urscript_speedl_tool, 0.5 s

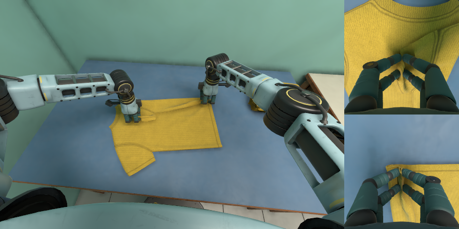R 170 569 464, 0 100 0, 4 0 -100, 0, tips 19 -10 128, 19 6 127, -19 8 128, -19 -9 128. L -174 568 363, -1 100 0, -4 0 100, 0, tips 19 9 128, 19 -7 128, -19 -9 128, -19 9 129. Base. Head 6 56. Camera 590, 0 83 56, 100 0 0

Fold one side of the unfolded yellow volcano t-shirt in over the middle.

speedl(in_tool([-0.001, -0.009, 0.004, 0.00, 0.00, 0.00]), a=5) # right
rq_move(255) # right
set_thumb([0.000, -0.018, 0.012]) # right
set_index([0.000, 0.029, 0.020]) # right
set_middle([0.000, 0.030, 0.020]) # right
set_ring([0.000, -0.029, 0.020]) # right
speedl(in_tool([0.000, 0.015, 0.003, 0.00, 0.00, 0.00]), a=5) # left
rq_move(255) # left
set_thumb([0.000, 0.020, 0.012]) # left
set_index([0.000, -0.031, 0.019]) # left
set_middle([0.000, -0.031, 0.017]) # left
set_ring([0.000, 0.030, 0.017]) # left
set_base([0.000, 0.000, 0.000])
set_head([0.00, 0.00])
